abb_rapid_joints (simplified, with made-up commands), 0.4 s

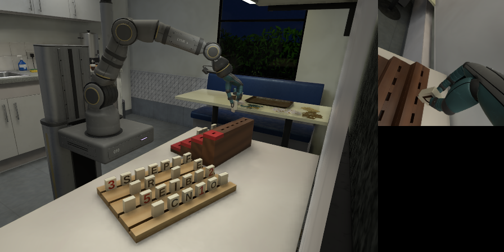R joints -12 20 22 88 -5 36 -23, 509 280 1062, 15 -13 -98, 61 79 -1, 3, tips 12 29 104, 13 50 105, 6 38 54. Torso joints 551. Base. Camera 842 -627 1274, -48 81 -32, 85 52 4
MoveAbsJ [-12.2,20.1,22.1,87.9,-4.9,35.9,-22.9], v10, fine, tool0;
g_MoveTo 2.6;
Set_thumb [12.3,28.5,103.9];
Set_index [13.2,49.7,105.2];
Set_middle [5.8,37.7,53.6];
Set_torso [550.7];
Set_base [0.0,0.0,0.0];

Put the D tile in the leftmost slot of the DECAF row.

MoveAbsJ [-50.5,28.8,-1.1,80.1,-38.6,52.7,54.1], v400, fine, tool0;
g_MoveTo 0.0;
Set_thumb [13.4,35.0,102.3];
Set_index [14.2,42.7,103.2];
Set_middle [5.8,37.7,52.6];
Set_base [-0.1,0.1,0.0];
